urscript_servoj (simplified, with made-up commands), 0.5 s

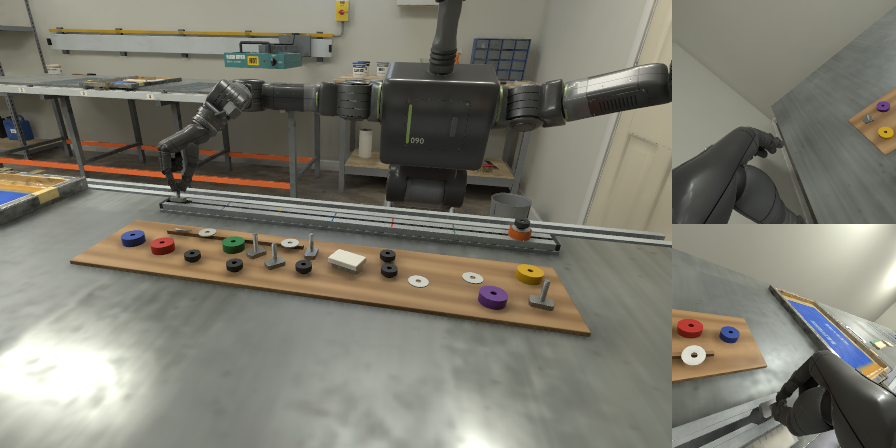R joints 110 100 -91 117 -131 68 -106, 467 -548 49, 24 -3 -97, 67 -71 19, 0, tips 15 38 125, 16 56 126, 6 45 63, -10 43 56, -22 41 51. L joints 136 60 -69 85 86 -106 24, 504 381 333, 0 0 -100, -100 0 0, 96, tips 15 12 123, 21 -106 124, 4 -106 125, -13 -107 122, -28 -104 102. Torso joints 132. Base. Camera 1186 -51 337, -89 -17 -42, -20 98 2
right: servoj([1.9230, 1.7407, -1.5961, 2.0455, -2.2777, 1.1783, -1.8588])
right: rq_move(255)
right: set_thumb([0.015, 0.038, 0.125])
right: set_index([0.016, 0.056, 0.126])
right: set_middle([0.006, 0.045, 0.063])
right: set_ring([-0.010, 0.043, 0.056])
right: set_little([-0.022, 0.041, 0.051])
left: servoj([2.3730, 1.0476, -1.2056, 1.4845, 1.5007, -1.8504, 0.4218])
left: rq_move(0)
left: set_thumb([0.015, 0.012, 0.123])
left: set_index([0.021, -0.106, 0.124])
left: set_middle([0.004, -0.106, 0.125])
left: set_ring([-0.013, -0.107, 0.122])
left: set_little([-0.028, -0.104, 0.102])
set_torso([0.132])
set_base([0.000, 0.000, 0.0000])

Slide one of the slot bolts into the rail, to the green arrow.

right: servoj([1.9108, 1.6413, -1.5522, 1.9729, -2.2080, 1.3440, -1.9504])
right: set_thumb([0.017, 0.049, 0.121])
right: set_index([0.018, 0.044, 0.122])
right: set_ring([-0.010, 0.043, 0.057])
right: set_little([-0.022, 0.041, 0.052])
set_base([0.000, 0.000, 0.0002])
